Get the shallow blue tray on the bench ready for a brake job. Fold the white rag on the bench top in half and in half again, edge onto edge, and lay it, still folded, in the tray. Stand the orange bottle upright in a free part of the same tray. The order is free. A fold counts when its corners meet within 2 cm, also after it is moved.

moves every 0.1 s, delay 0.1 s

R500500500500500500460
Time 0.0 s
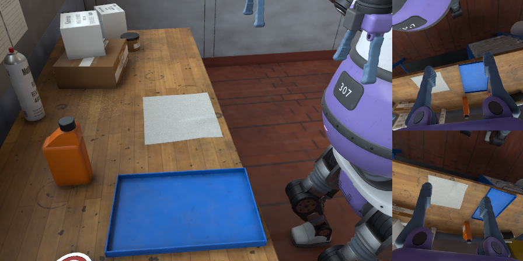C537 R539578487500600500514500401100e565536562 L583582410500600500514500401100e591541331

R499503500499504500500
R496508500497511499500
R493514501494519499500
R491519501491526499500
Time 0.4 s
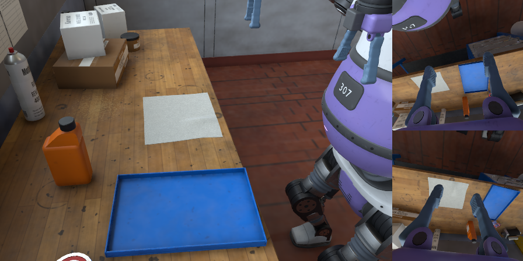C537 R537582487500600495497495400060e565538564 L583582410500600500514500401100e591541331

R491520500491529499500
R490521500491529499500e506510513
R489521500490529499500e508509514
R489520501490530499500
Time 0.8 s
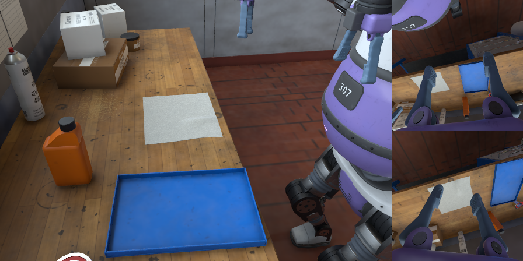C537 R534590487497598483459483410060e567542568 L583582410500600500514500401100e591541331

R490520501491530498500
R490521500491529498500
R489521500491529499500
R489520501491530499500
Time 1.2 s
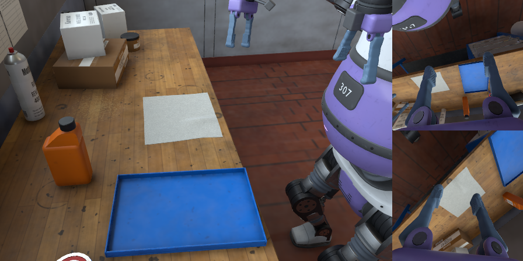C537 R528601487488595471421473446060e570549575 L583582410500600500514500401100e591541331

R489520502490530499500e507508509
R489521501490530499500e506506507
R489521501491529499500
R489520501491529499500
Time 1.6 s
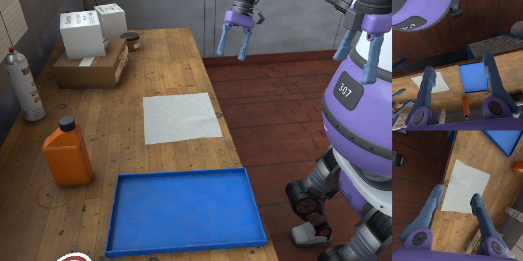C537 R524609487476591466406470485060e572551578 L583582410500600500514500401100e591541331

R489520502491530499500
R489520502490530498500
R489521502490530498500
R489521502491530499500
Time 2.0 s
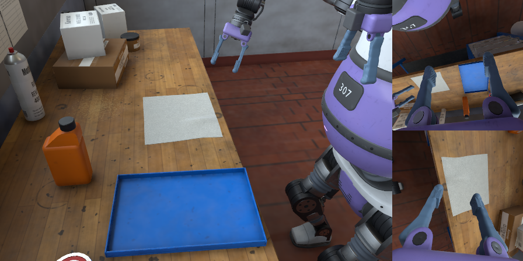C537 R518619488461586468411474538060e571556578 L583582410500600500514500401100e591541331

R489521502491530499500e491507494
R489520502491530499500e490507493
R489520503491530499500e489512492
R489521503490530499500e489515492
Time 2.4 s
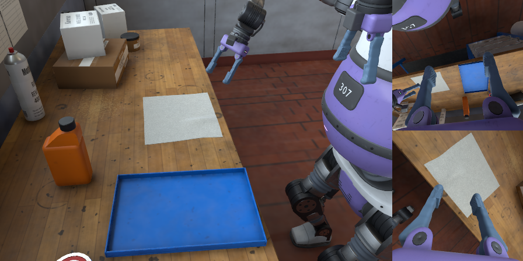C537 R514627489451584476433482572060e568559576 L583582410500600500514500401100e591541331

R489521503490530499500e488514490
R490521503491530498500
R492517502492526499500
R494512501494519500500
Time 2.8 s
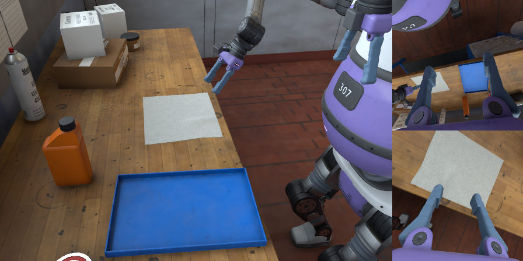C537 R509637491444582489476497597060e561567570 L583582410500600500514500401100e591541331

R496508501496511500500
hold
R500500500
hold
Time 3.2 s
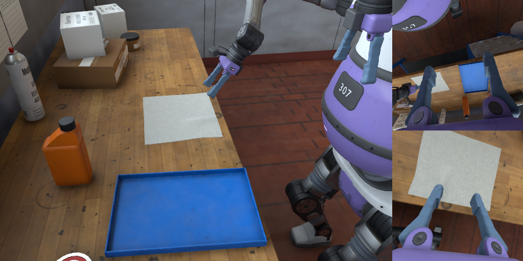C537 R508639491443582491485500599060e560569569 L583582410500600500514500401100e591541331

hold
R499505500
R498512500500500499500
R498520500
R497526500e495509493
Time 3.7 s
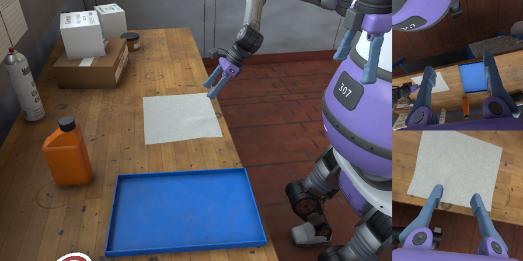C537 R507643491443582491485500599060e559572568 L583582410500600500514500401100e591541331

R495530500
R495530499
R497526500
R498519500
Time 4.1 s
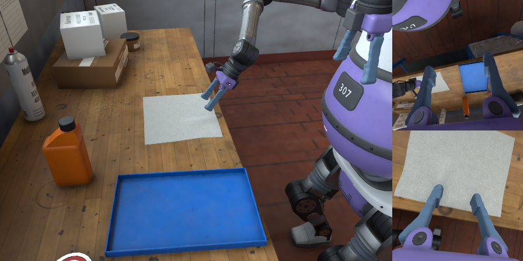C537 R505656491444582492485500599060e557578565 L583582410500600500514500401100e591541331

R499514500
R499512500
R500510500
hold
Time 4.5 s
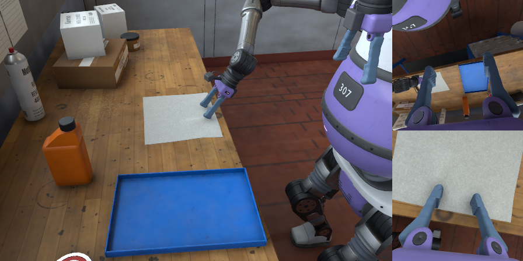C537 R505661490443582491485500599060e557581564 L583582410500600500514500401100e591541331

hold
R501506501500500499485
hold
R500505501500500499490
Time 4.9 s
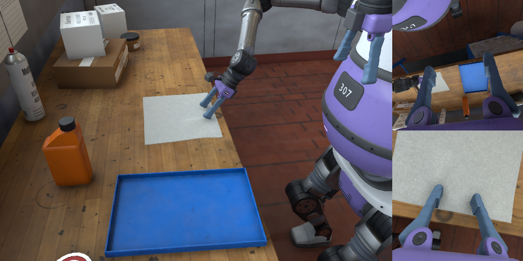C537 R505661490443581491485500599055e557581564 L583582410500600500514500401100e591541331

R500505501500500499490
R501506501500500499490
R500506501500500499490
R500506501500500499490e498498497
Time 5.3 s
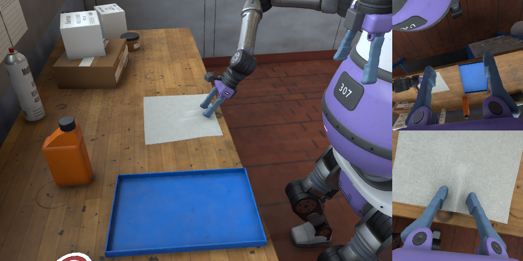C537 R505661490443582491485500599036e557581564 L583582410500600500514500401100e591541331

R501506501500500499490e498500496
R501507501500500499490
R501506501500500499490
R500506501500500499490
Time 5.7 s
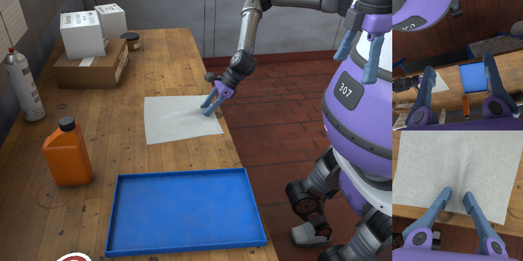C537 R505661490443582491485500599026e557580564 L583582410500600500514500401100e591541331

R501507501500500499490
R502506501500500499492
R502506501500501499492
R501506501500501499495
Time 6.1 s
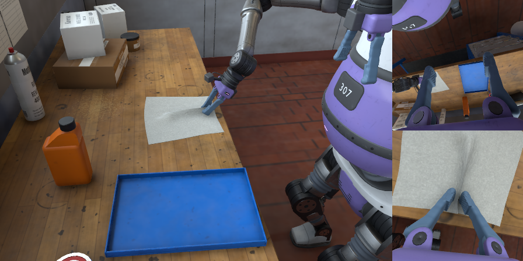C537 R505662490443582491485500599006e557580564 L583582410500600500514500401100e591541331

hold
hold
hold
hold
R501494501500500495500
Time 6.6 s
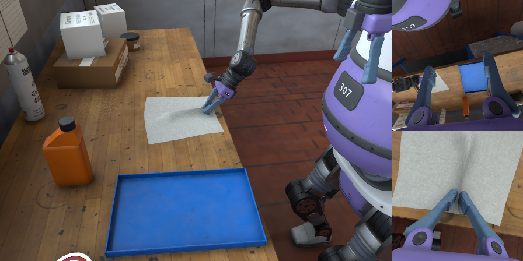C537 R505662490443582491486500599003e556580563 L583582410500600500514500401100e591541331

R502482501499499490500
R500467499498499487500
R501459498497499484500e501470503 Le500500499
R502460497497498482500
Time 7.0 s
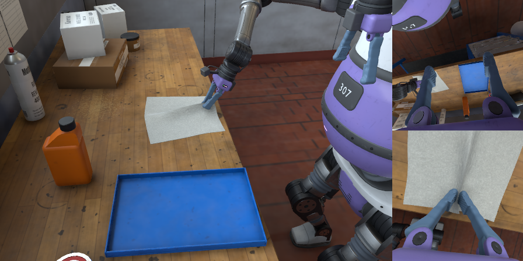C537 R505654491454588490485504599002e557574565 L583582410500600500514500401100e591541331

R502464496497498482500
R502467495497498482500
R502468495497498482500
R502468495496498482500
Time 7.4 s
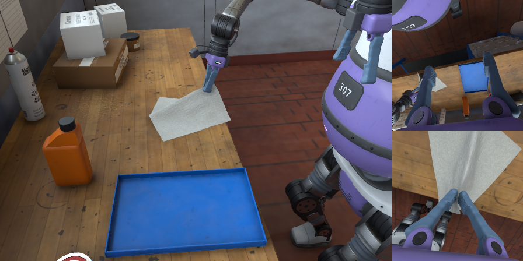C537 R506636489482597484484514598002e556564564 L583582410500600500514500401100e591541331

R502466495496497482500
R502462495496497483500
R501458494497497483500
R499455494497496483500
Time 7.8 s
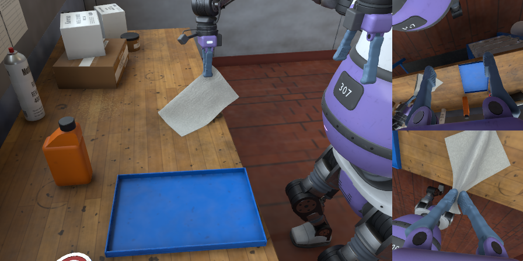C537 R507619487509597478485524596002e553560558 L583582410500600500514500401100e591541331

R498454495497496484500e490486476
R497455499497496485500e492486477
R496458507497496487500
R495473524498498491500
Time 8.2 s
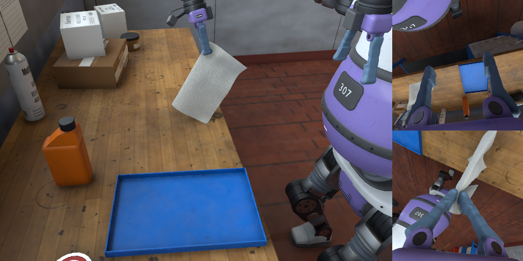C537 R505599486533591474486532594002e550555549 L583582410500600500514500401100e591541331

R493489539
R492497547500502500500
R493500547
R493500547501501500500
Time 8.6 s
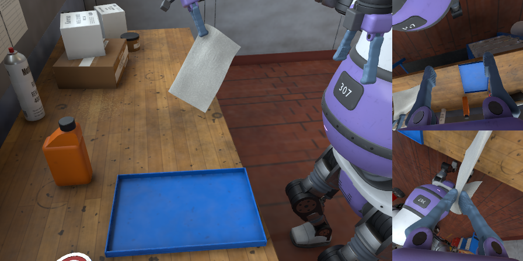C537 R503594500538588473488534593002e552555553 L583582410500600500514500401100e591541331

R492501547501502500500
R492501547
R493500547500501501500
R493500546500501501500
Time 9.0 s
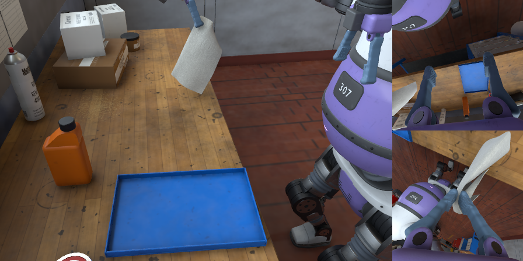C537 R499594524537589472490534594002e556556561 L583582410500600500514500401100e591541331

R493500546501502501500e503497504
R493501546e500490498
R493500544500501500500e497489491
R494499535500501501500e496489489
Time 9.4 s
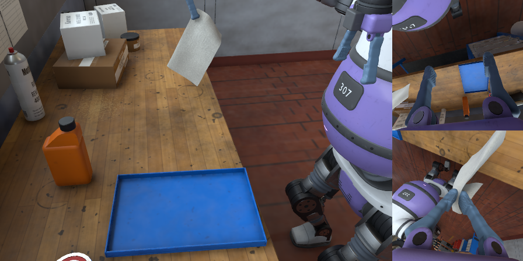C537 R496594545535589471492534594002e556554560 L583582410500600500514500401100e591541331

R496499524e495491489
R498499512e495494491
Re498498496
hold
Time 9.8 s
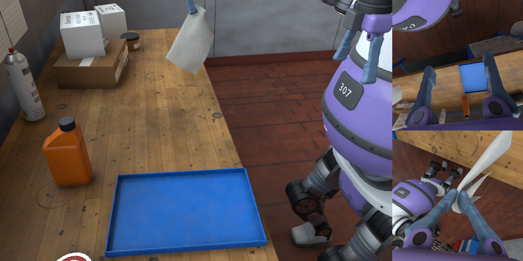C537 R495593554535589470492534594002e555551557 L583582410500600500514500401100e591541331

hold
R500500500
hold
R500502496501501500500
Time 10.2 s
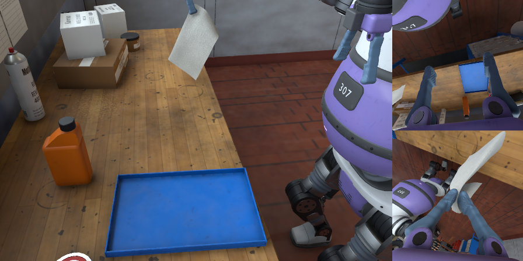C537 R495593554534589471492534594002e555551557 L583582410500600500514500401100e591541331

R500507487503501501500
R500512476505501503500
R501516467507501504500
R501518461508501504500
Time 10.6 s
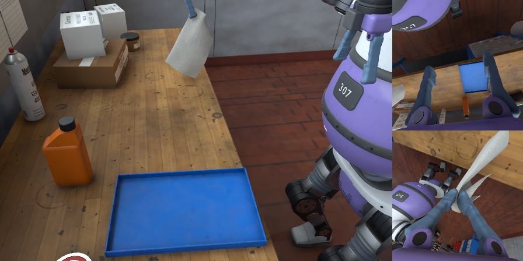C537 R495598546532592476493528596002e558548561 L583582410500600500514500401100e591541331

R500519459507501504500
R499519459506501504500
R499519459506501503500
R500520460506501503500
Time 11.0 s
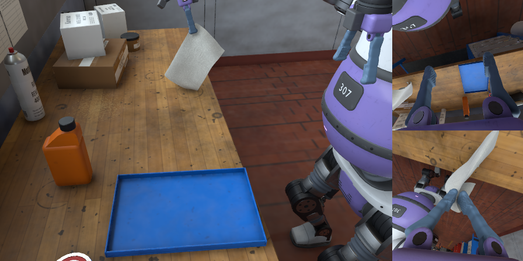C537 R495606528526596486493516598002e556547557 L583582410500600500514500401100e591541331

R500522461505501503500e490505486
R500523462505500503500e488507483
R499524462505500503500
R499524462505500503500
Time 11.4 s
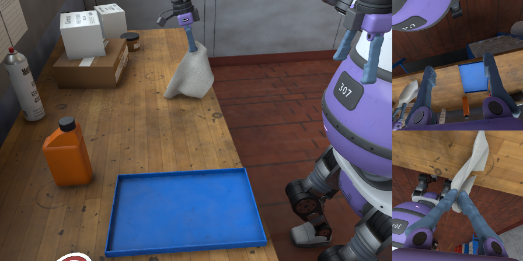C537 R495615512523597494493508599002e553549552 L583582410500600500514500401100e591541331

R500525463506500502500
R500526464506500502500
R499527464505500503500
R500527465505500503500
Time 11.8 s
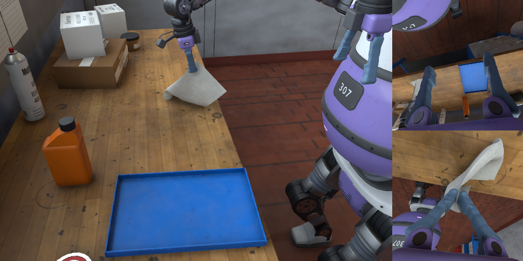C537 R494626496519598502493499600002e547552539 L583582410500600500514500401100e591541331

R500528465506500503500
R499529466506500504500
R500529466506500504500
R500529467506500503500
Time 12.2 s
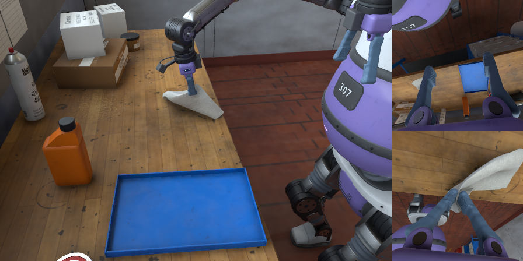C537 R494639480515598511493490599002e543558524 L583582410500600500514500401100e591541331

R500529466506499503500
R500529466507499504500e502529457
R499528466509499505500
R499524469509499505500
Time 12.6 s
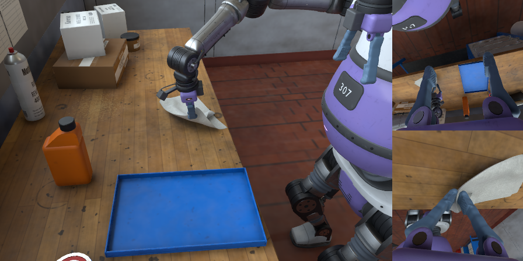C537 R494653463510597523493477597002e544573499 L583582410500600500514500401100e591541331

R500518476508499504500e515530460
R500511485505499503500e511524474
hold
hold
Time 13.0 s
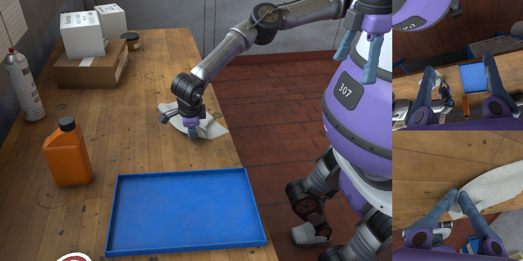C537 R494660454505594533493467594002e548583486 L583582410500600500514500401100e591541331

hold
hold
R500498500500500500527
R500495500
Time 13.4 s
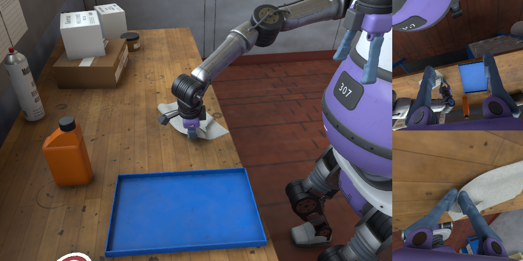C537 R494660454504594533493467594002e548582487 L583582410500600500514500401100e591541331

R500486497
R499477495
R497467497498497500500
R494462502495493499538
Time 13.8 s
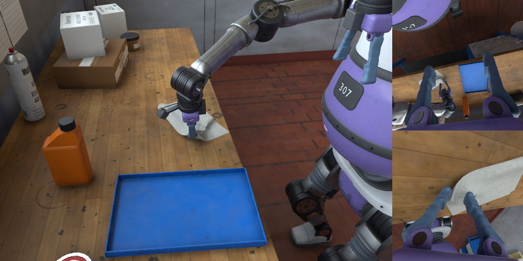C537 R494652452504594533492468594029e547579487 L583582410500600500514500401100e591541331

R488473517491486498500
R485489530486480498500
R483496537484478498500
R484497535485478498500
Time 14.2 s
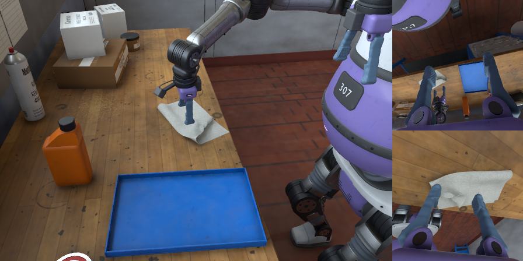C537 R488643461500599517469484594067e543567504 L583582410500600500514500401100e591541331

R487497527488483498500
R491499519491488499500
R495500510
R499500503
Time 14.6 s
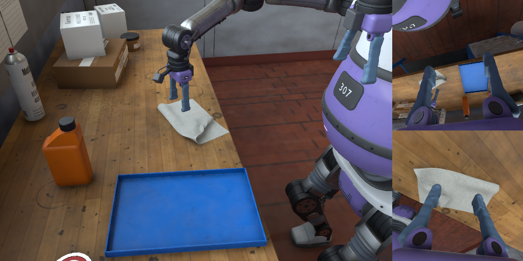C537 R483642472499600500448499585067e542567523 L583582410500600500514500401100e591541331

R501500499500500499500
hold
hold
R500507501
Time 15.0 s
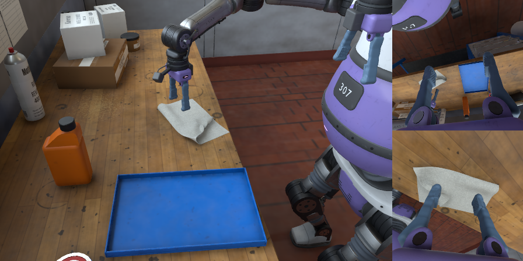C537 R483642472500600500447500585067e542567524 L583582410500600500514500401100e591541331

R500515501
R500522502
R499527502
R500529503500501500500
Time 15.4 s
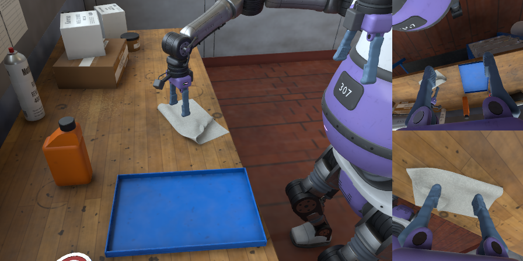C537 R483649473500600500447500585067e542570523 L583582410500600500514500401100e591541331

R500528503
R500522502
R500516501500501501500
R500512501
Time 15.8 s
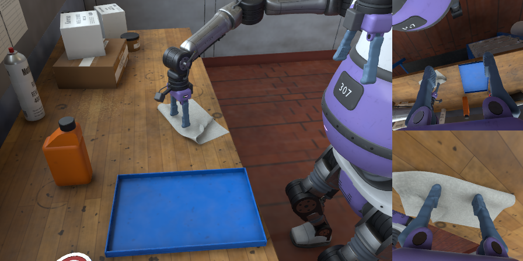C537 R483661474500600500449500586067e542578521 L583582410500600500514500401100e591541331

R500512500
R500508500
hold
hold
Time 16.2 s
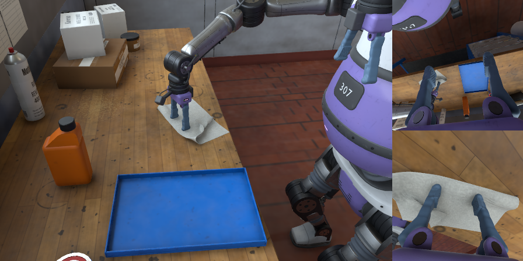C537 R483663474499600500449500586068e542579521 L583582410500600500514500401100e591541331

R500506500501500499490
R500506500501500500490
R500507500500500500490
R500507500500500500490
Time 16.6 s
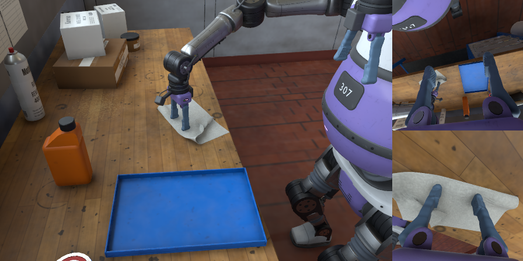C537 R483662474500600500449500586059e542580520 L583582410500600500514500401100e591541331

R500507501
hold
R500507501500500500496
hold
hold
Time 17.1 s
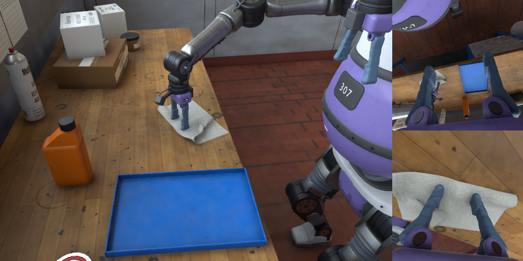C537 R483662474499600500449500586055e542580521 L583582410500600500514500401100e591541331

hold
R500507501501499499490
R501507501501499499490
R502508501500500500490
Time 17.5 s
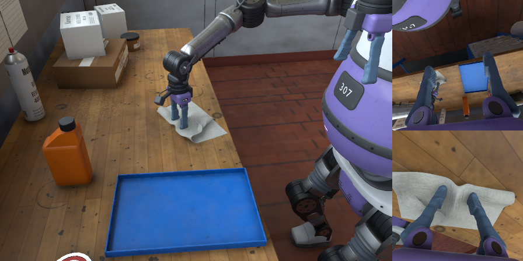C537 R483662474500600500448500586045e542580520 L583582410500600500514500401100e591541331

R501508501500500500490
R501508502500500499490
R501508502500500499490
R501508502501500500490
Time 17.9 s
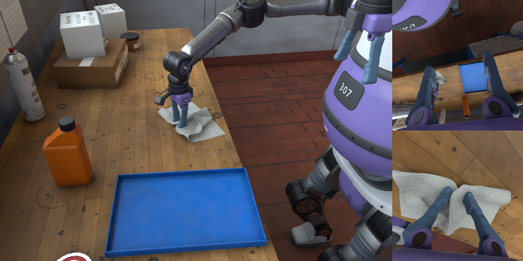C537 R483663474500600500449500586025e542580520 L583582410500600500514500401100e591541331

R501508501501500500490
R501508501500500499492
R501508501500500499492
R502508501500500499495
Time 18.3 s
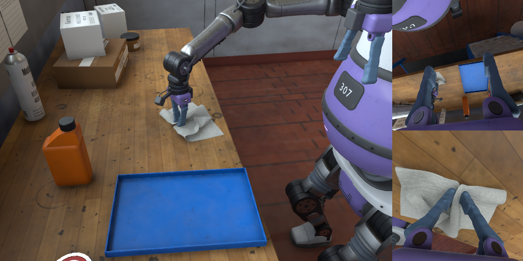C537 R483663474499600500449500586009e542580520 L583582410500600500514500401100e591541331

R502508501501500499495
hold
hold
hold
R502508500500500499490
